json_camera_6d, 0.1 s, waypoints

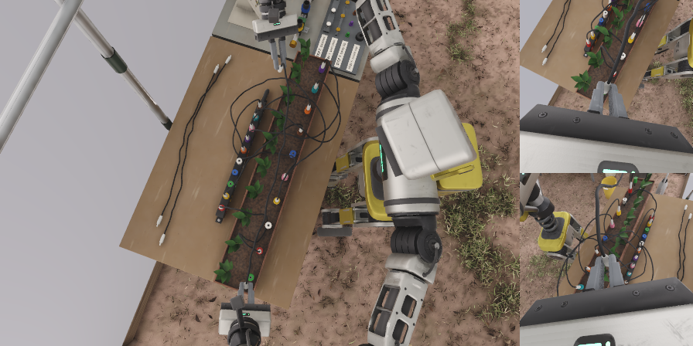R 57 -308 846, 17 82 54, -97 25 -8, 10. L -35 292 756, -2 -35 94, 100 7 4, 11. Base. Camera 1135, 0 -20 -98
{"right": {"position": [0.057, -0.308, 0.846], "rotation": [0.202, 0.510, -0.836, -0.965, 0.248, -0.082], "gripper": 0.010}, "left": {"position": [-0.035, 0.292, 0.756], "rotation": [0.080, -0.934, -0.347, 0.997, 0.068, 0.044], "gripper": 0.011}, "base": [0.000, 0.000, 0.000]}

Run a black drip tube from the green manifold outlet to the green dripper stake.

{"right": {"position": [0.057, -0.295, 0.848], "rotation": [0.217, 0.438, -0.872, -0.966, 0.222, -0.129], "gripper": 0.000}, "left": {"position": [-0.042, 0.295, 0.773], "rotation": [0.064, -0.905, -0.420, 0.998, 0.055, 0.034], "gripper": 0.000}, "base": [0.000, 0.000, 0.000]}
